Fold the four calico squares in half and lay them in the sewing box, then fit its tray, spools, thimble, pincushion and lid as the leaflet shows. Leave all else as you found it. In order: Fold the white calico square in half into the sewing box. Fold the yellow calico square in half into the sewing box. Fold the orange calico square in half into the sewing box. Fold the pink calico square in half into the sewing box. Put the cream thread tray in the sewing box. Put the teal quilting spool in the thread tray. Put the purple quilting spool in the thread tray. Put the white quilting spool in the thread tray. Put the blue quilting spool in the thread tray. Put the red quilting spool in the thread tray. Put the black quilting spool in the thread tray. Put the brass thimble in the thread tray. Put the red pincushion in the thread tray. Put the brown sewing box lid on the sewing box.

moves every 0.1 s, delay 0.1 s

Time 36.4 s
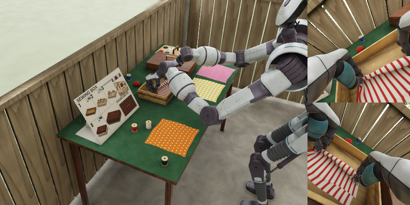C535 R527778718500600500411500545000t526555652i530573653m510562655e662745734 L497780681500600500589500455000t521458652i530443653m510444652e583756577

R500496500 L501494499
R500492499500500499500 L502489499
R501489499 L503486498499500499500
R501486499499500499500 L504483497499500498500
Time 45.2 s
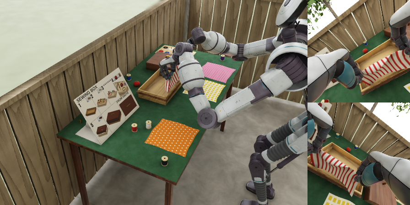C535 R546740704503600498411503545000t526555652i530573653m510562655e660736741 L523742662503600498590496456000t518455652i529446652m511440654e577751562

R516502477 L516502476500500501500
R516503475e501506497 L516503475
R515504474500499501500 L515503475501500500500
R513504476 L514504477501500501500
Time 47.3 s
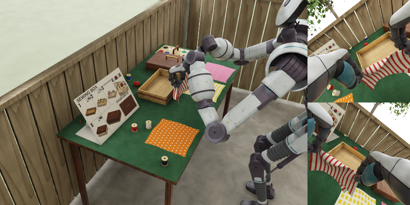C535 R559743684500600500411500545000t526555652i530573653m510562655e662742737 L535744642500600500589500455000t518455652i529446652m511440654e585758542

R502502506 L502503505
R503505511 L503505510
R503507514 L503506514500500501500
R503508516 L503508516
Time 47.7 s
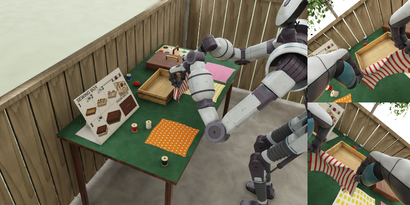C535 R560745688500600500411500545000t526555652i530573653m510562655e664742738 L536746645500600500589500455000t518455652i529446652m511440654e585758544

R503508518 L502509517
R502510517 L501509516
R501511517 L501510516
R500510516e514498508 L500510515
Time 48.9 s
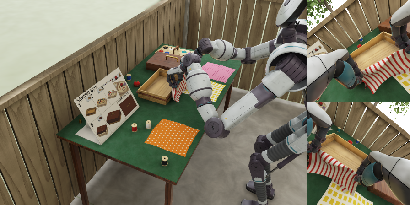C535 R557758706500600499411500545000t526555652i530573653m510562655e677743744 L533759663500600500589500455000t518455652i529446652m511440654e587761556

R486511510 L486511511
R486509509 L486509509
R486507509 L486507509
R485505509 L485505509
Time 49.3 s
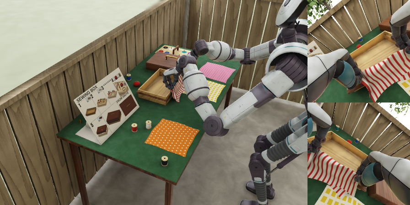C535 R551762710500600499411500545000t526555652i530573653m510562655e675744743 L527763667500600499589500455000t518455652i529446652m511440654e587761559

R484504509e491496499 L484504509
R484505509e490496499 L483504508
R483505508e490497498 L483504508
R483503508 L483504508
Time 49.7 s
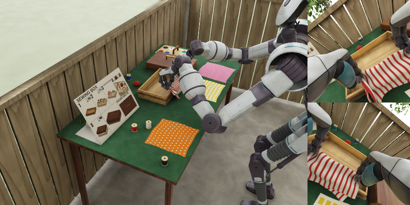C535 R544765714500600499411501545000t526555652i530573653m510562655e672743742 L520765671500600500589500455000t518455652i529446652m511440654e585759563

R482502508 L483503508
R483505508 L483504508
R484505509 L483505508
R484505508 L484506508e494494505
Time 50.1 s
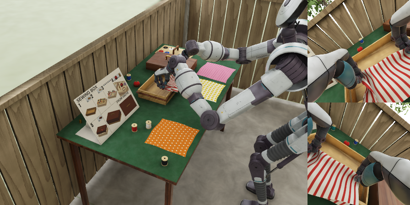C535 R536766718500600499411501545000t526555652i530573653m510562655e667742740 L512767675500600500589500455000t518455652i529446652m511440654e583757567

R485507508 L485507507
R486509507 L485508507
R486510507 L486510507
R486511507 L487511507
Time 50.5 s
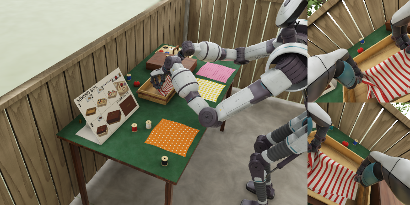C535 R529769721500600499411500545000t526555652i530573653m510562655e662741738 L505770678500600500589500455000t518455652i529446652m511440654e580755570

R486512507 L487512507
R487512507 L487512507
R488512506 L487512506
R490511505 L489511505
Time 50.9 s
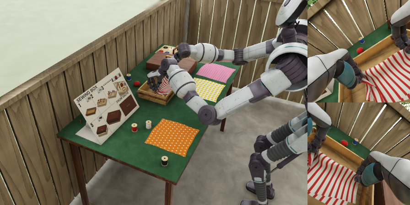C535 R523775724500600499411501545000t526555652i530573653m510562655e659741736 L500776681500600500589500455000t518455652i529446652m511440654e580753574

R492509505 L492509504
R494507503 L495507503
R497504502 L497504502
R499502500501500500500 L498502501
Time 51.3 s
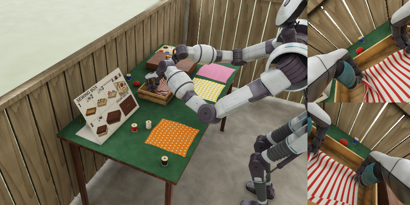C535 R520778726500600499411500545000t526555652i530573653m510562655e656742734 L496779683500600500589500455000t518455652i529446652m511440654e580753576

hold
hold
hold
hold
Rt499529486i499486495m497488493 Lt507471488i499513493m496510494
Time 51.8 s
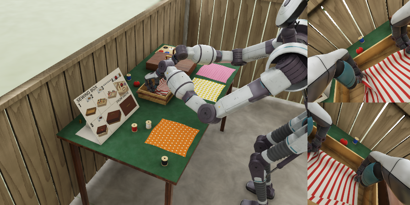C535 R520779726500600500411500545000t526555652i530573653m510562655e656742733 L496780683500600500589500455000t518455652i529446652m511440654e580753577

Rt497510494i500494498m496499497 Lt505486495i500496501m496499497
Rt495489500i500504501m496513499 Lt504503500i501480503m498485500
Rt495481501i500507502m498518500 Lt504511502i501477503m500482501
Rt496479502i500508502m499519501 Lt503514503i500483502m500483501
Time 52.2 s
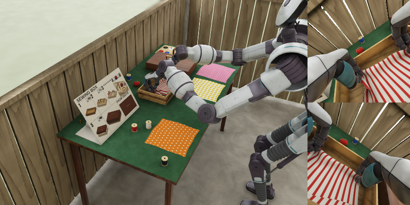C535 R520779726500600500411500545001t523550652i530575653m506569654e656742733 L496780683500600500589500455000t520453651i530434654m506431653e580753577

Rt499489501i500504501m499508500 Lt501508502i500490500
Rt500497500 Lm499493501
Rm500499500
Rt500501500 L499501500
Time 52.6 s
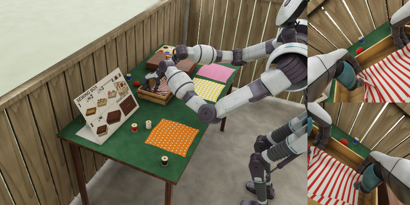C535 R520779726500600500411500545025t521535653i530581655m505581654e656742733 L496779683499600500589501455024t522464653i530420655m506420654e580753576

hold
R499499500 L499500500
R498496501 L498497500
R498493501t500499500e498494503 L498493500m500497501
R498489500 L498489499
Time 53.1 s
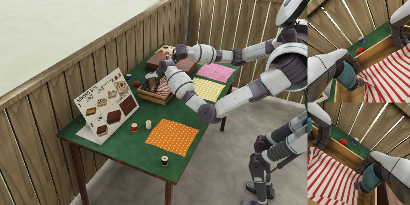C535 R520777726500600500411500545024t521536653i530581655m506581654e656741734 L496778683499600500589501455025t522464653i530419655m505418655e580753576

R499486499i500501500m500501500 L499487499t499501500i500499500m500499500
R499484498 L499485499500500499500m500502499
R500483498 L500484498
R502484498 L502484497
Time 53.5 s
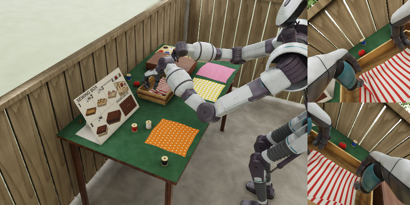C535 R519771725500600500411500545026t521535653i530581655m506581654e655739735 L495773682500600500589500455027t521465653i530419655m505417655e578751577

R505486496 L505485496
R507486495 L508484495
R508486494 L509486495
R509488495 L509489494
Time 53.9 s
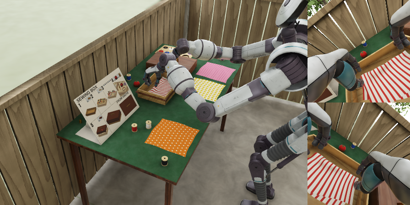C535 R521765724500600500411500545026t521535653i530581655m506582654e655738736 L498766681500600500589500455026t521465653i530419655m506418654e577750576

R507492496 L507492495
R505495497 L504495497
R503498498 L502497499
hold
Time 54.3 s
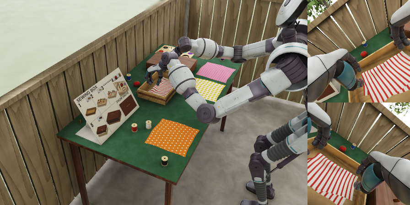C535 R524762722500600500411500545026t521535653i530581655m506582654e656737737 L501763679500600500589500455026t521465653i530419655m506418654e577750574

hold
hold
Lt505498500i500495501m500499501
Lt535483496i501472501m500484505
Lt558460482i504439490m500454505
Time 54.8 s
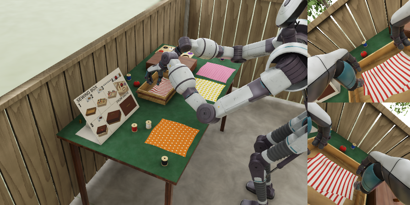C535 R524762722500600500411500545026t521535653i530581655m506582654e656737737 L501763679500600500589500455028t525464654i530415655m505417655e577750574

Lt555440462i506427476m500419488
Lt523432449i505442471m501420473
Lt491444454i503467476
Lt487470475i502486487m501481485
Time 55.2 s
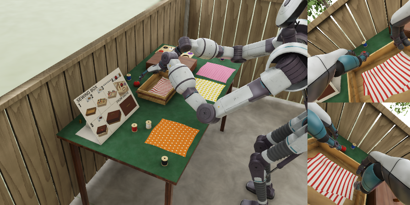C535 R524762722500600500411500545026t521535653i530581655m506582654e656737737 L501763679500600500589500455043t589393608i536333630m506326641e577750574

Lt492491494i499499499m500497497
Lt500509508i492527522m499525515
Lt493527516i487567535m499582520
Lt479543514i491597526m501616480
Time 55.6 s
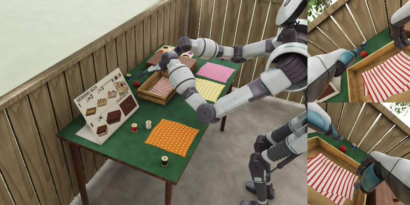C535 R524762722500600500411500545026t521535653i530581655m506582654e656737737 L501763679500600500589500455021t576380600i531343639m506336646e577750574

Lt463552501i497578508m503591446
Lt464545492m501540448
Lt478526492i500511498m501508477
Lt488509495i500503499m501502492
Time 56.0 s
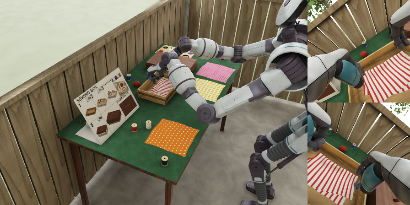C535 R524762722500600500411500545026t521535653i530581655m506582654e656737737 L501763679500600500589500455000t543437607i526440654m508445600e577750574

Lt490504496i500502499m501500495
Rt505502500i500505501m500501501 Lt496502497
Rt534516497i502531501m500517505 Lt499500496m500500498
Rt557539482i504561490m500547505 Lt499499498i500499500
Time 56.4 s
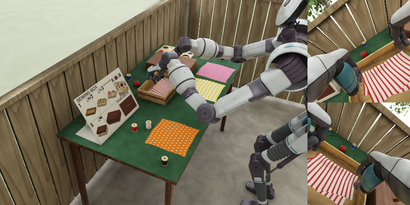C535 R524762722500600500411500545028t525536653i530586656m506583655e656737737 L501763679500600500589500455000t531448603i526441653m509445594e577750574

Rt556559462i506574474m500581488 Lt499498497i500498501
Rt525568449i506560466m501579473
Rt493556455i503530477 Li500499500
Rt484532475i502513488 Lt500498499
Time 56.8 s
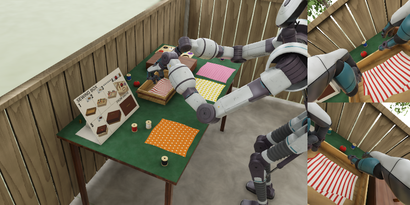C535 R524762722500600500411500545045t590606608i537669628m506674641e656737737 L501763679500600500589500455000t530447601i526440654m509446593e577750574

Rt490509494i499500501m500503497
Rt497492508i492473523m499473516
Rt493473516i487433536m499415518 Li499498501
Rt480458514i491403526m501384477
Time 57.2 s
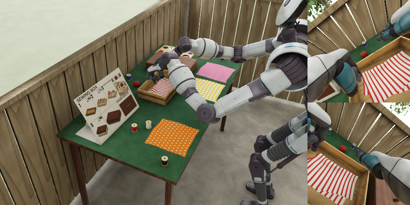C535 R524762722500600500411500545020t574620600i531658638m506663646e656737737 L501763679500600500589500455000t530447600i526441653m509446593e577750574

Rt465448501i497422509m503411443 Li500499500
Rt467457493m502463447
Rt479474492i500487497
Rt489490495i500495499m501499493
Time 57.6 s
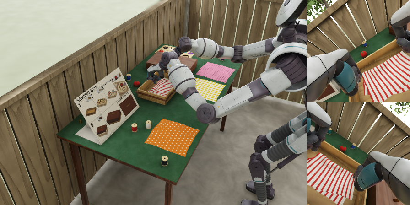C535 R524762722500600500411500545000t541562607i525567656m508555597e656737737 L501763679500600500589500455000t530446600i526441653m509446593e577750574

Rt493497495i501495499
R501500500i501495499 L500500499500501500500
R503500500500499498500m500500499 L500500497499502499500
R506501501500497496500t499500498i500497499 L500501495497503498500
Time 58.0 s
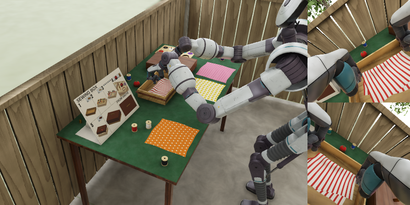C535 R525762722500600500411500545000t531555602i526562654m509554594e656737737 L501763678500600500589500454000t530446600i526441653m509446593e577750574

R508501501500495494500i500498499 L501502493495504496500
R510503501500494492500e498490507 L501504492493506495500e490489498
R511503502500493490500e497489506 L501505492492507495500
R512505502500492489500i500499500e496491504 L501506491492508494500
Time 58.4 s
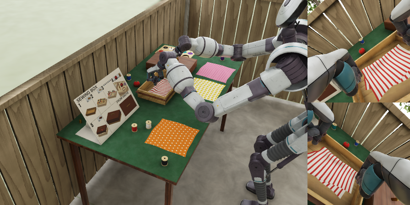C535 R529763722510599501408509538000t530555600i526559653m509554593e656735739 L501764675505599491585491448000t530446600i526441653m509446593e575748573

R511507501500492489500i500498500 L501508492492508494500
R509508501500493490500i500500501 L501510493491508494500
R507508501500493490500 L501510494491508494500
R507510501500493490500 L501511495492507494500
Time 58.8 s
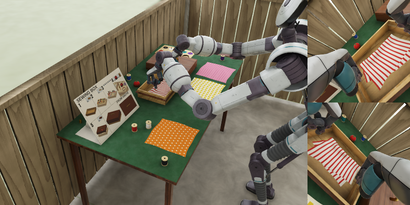C535 R534765723523597503407521528000t530555600i526560654m509554593e654732740 L502767671511597479578478441000t530446600i526441653m509446593e571743574

R506510501500494491500 L501512496493506495500
R505513500500495493500 L501513497495505497500
R504516500 L502517496
R504518500 L502519496
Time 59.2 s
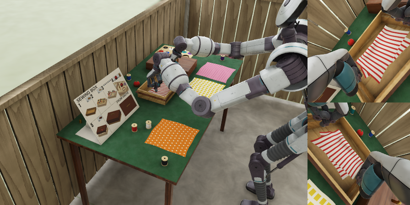C535 R537771723536593506408534519000t530554600i526560654m509554593e651730739 L503773669516593467570466437000t530446600i526441653m509446593e570741576

R503517501 L501517497
R502514500 L501513499
R501510500 L501509500
R501506500 L500505500
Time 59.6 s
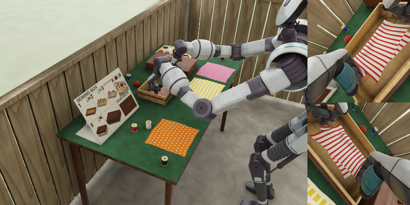C535 R538778723536593506408534519000t530554600i526560654m509554593e653733738 L503780668516593467570466437000t530446600i526441653m509446593e572744575

hold
hold
L500500500
hold
R498501501 L500501500
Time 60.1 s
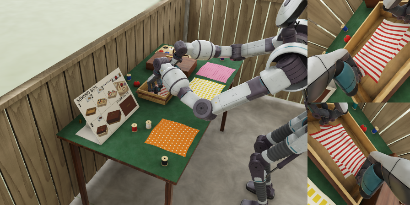C535 R538778723536593506408534519000t530554600i526560654m509554593e654734738 L503781668515593467570466437000t530446600i526441653m509446593e572744575

R496504502 L500502501
R495506503 L499504501
R495506503501500500500 L499504501499499499500
R496505503 L499503500
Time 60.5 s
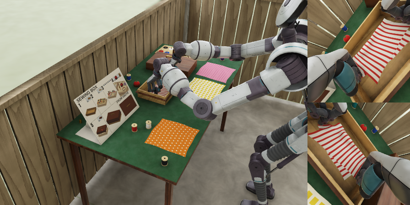C535 R537780724536593506408534519000t530554600i526560654m509554593e653734737 L503782668516593467570466437000t530446600i526441653m509446593e572744575

L500502500500500500500
R500502500 L500502500
R501502500 L500502500i499498501
hold
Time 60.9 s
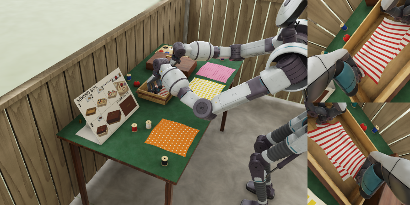C535 R536781725536593507408534520000t530554600i526559654m509554593e652734737 L503782668516593467570466438000t530446600i526441653m509446593e572744576

R500503501
hold
R500502500
hold
hold
Ri499502501
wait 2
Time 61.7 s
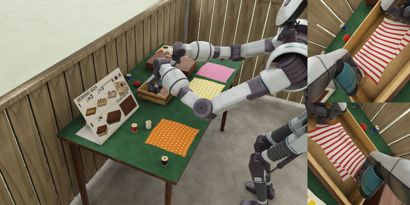C535 R536781725536593507408534520000t530554600i526559653m509554593e652734737 L503782668516593467570466438000t530446600i526441653m509446593e572744576

hold
R502502499i500501500 L502502499
R503502498 L505502498
R503502497i500499500 L506503497
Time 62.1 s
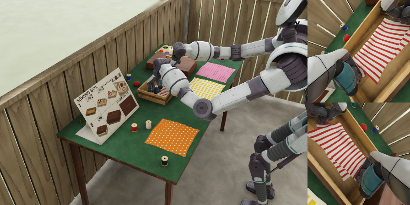C535 R536781724536593507408534520000t530555600i526559653m509554593e652734737 L503782668516593467570466438000t530446600i526440654m509446593e572744575

R503502497i499502501 L506503497
R503502497i500501500 L506502498
R503503497i499502501 L505502498
R503503497i500501500 L505503497
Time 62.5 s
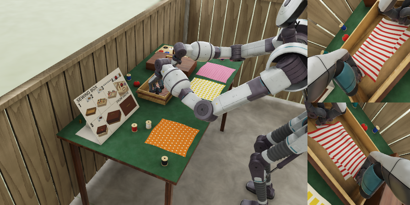C535 R537782723536593507408534520000t530555600i526558653m509554593e653735737 L506782667516593467570466438000t530446600i526440654m509446593e573746574

R503502497i500501501 L505503497
R503502496 L506503497
R503503496 L506502497
R503503496 L505503497
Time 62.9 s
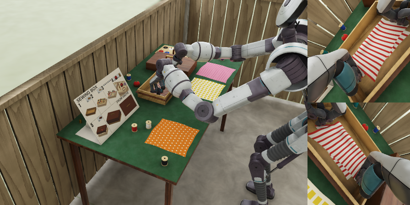C535 R538781722536593507408534520000t530555600i526558653m509554593e654735737 L508782666516593467570466437000t530446600i526440654m509446593e574747572

R503503497 L505503497
R503503497499499499500i499502501 L505503497
R503503496 L505502497
R503503496i499503501 L506503498
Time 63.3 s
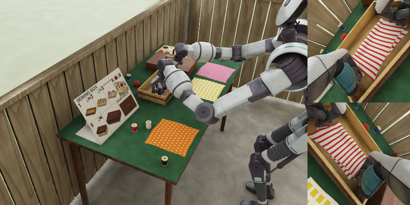C535 R539781721536593507408534519000t530554600i526559653m509554593e654736737 L510782665516593467570466438000t530446600i526440654m509446593e575748571

R503503496i499503501 L506503498
R503503496 L506503498
R503504496 L505503497
R503504496 L505503497
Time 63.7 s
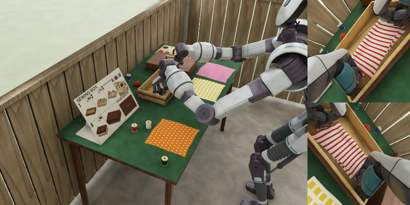C535 R540781720536593507408534519000t530554600i526560654m509554593e655736737 L513782665516593467570466437000t530446600i526440654m509446593e575749570

R503503496 L505503498
R503503497 L504503499i500499500
hold
Ri500501500
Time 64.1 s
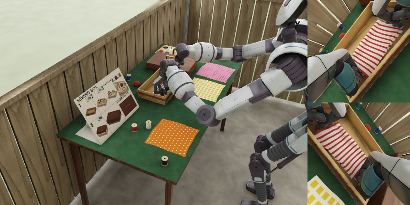C535 R541781718536593507408534519000t530554600i526561654m509554593e656737737 L514782664516593467570466438000t530446600i526440654m509446593e576750569

L500502499i500498500
Ri499500500
R501502498 L501502500
R501502497i500499500 L503502500i499497501
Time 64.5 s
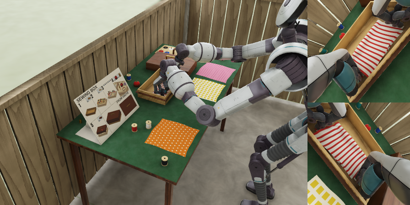C535 R541781718536593507408534519000t530555600i526559653m509554593e656737737 L514782664516593467570466438000t530446600i526441654m509446593e576750568

R501502496i499501500 L504502500
R501502496 L504503500i499498500
R501502496 L504503500500501500500
R501503496i499502500 L504503500i500499500
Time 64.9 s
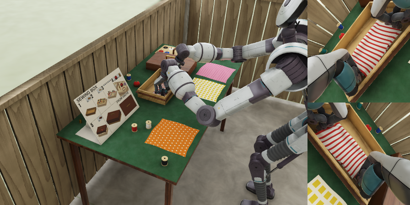C535 R542781717536593507408535519000t530554600i526559653m509554593e656737737 L516782664516593467570466438000t530446600i526440654m509446593e577750568

L504502500i499498500
R501502497 L503502500i499497500
Ri499503501 L502502500
R500502498 Li499497500
